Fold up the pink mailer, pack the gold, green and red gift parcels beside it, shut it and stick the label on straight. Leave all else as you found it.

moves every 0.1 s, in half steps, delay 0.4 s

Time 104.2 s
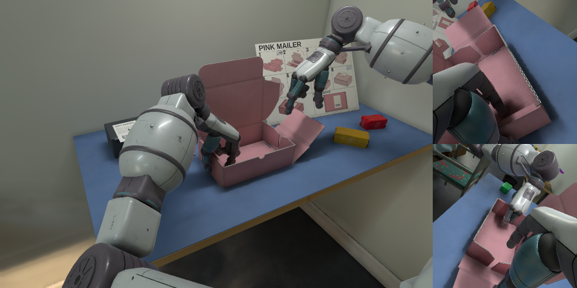C533 R563603451496600498410495457064t522499655i521612654m508554593e669578397 L498636419489599493413487452026t522476653i522413654m509446586e457612311

R540514523495500507500t500523501i501492500m500500497 Lt500492499i500503500
R540512523497500508500t500500499i500498500m501500500 Lt500491499i500504500m500499499
R540512523495500507500t500493499i500497500m500500501 Lt500490499i500505500m500499498
R540514523497500506500t500494499
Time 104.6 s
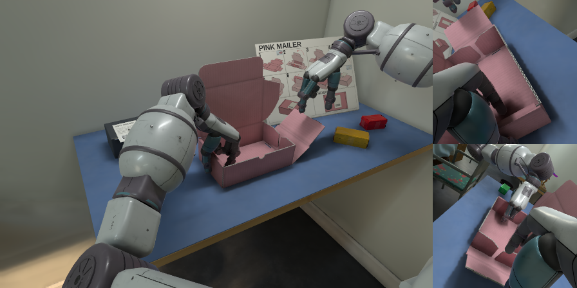C533 R572605455490599496410489458064t522492653i521599654m508554593e674580395 L498636419488599493413487452026t522476653i522412653m509446582e457612311

R540512523497500506500t500505499 Lt500491499m500500498
R529516517497500506500t500509500
R512524511t500510500e507502496 Lt500493499i500503500
R498528504t500511500 Lt500494499i500502500m500500501
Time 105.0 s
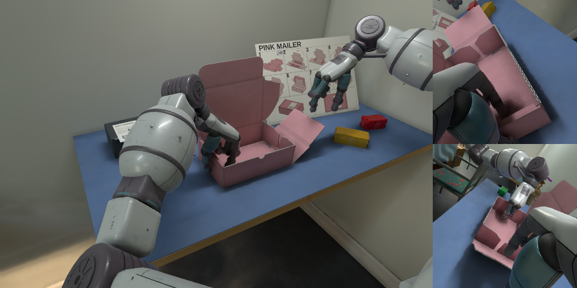C533 R582608460484598492411482458055t522499654i522594654m509554593e678582393 L498636419488599493413487452027t522475653i522412653m509444580e457612311

R496528501t500511500 Lm500501502
R496532501t500511500 Lt500495500i500501501m500501503
R496530501t500510500i501489499m500500498 Lt500494499i500502500
R494530503t500499500i499500500m501500500 Lt500493499i500503500
